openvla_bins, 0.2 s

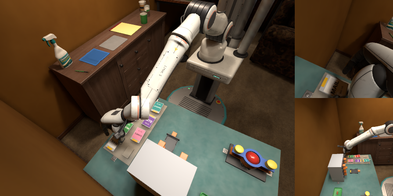R -171 196 709, -8 78 62, -84 -38 38, 40, tips 21 24 176, 21 109 178, 9 62 105, -14 57 94, -30 56 84. Base. Camera 719, -7 -62 -78

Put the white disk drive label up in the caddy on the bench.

129 128 128 128 128 128 76 128 128 128 128 128 128 128 128 128 128 128 128 128 128 128 128 128 128
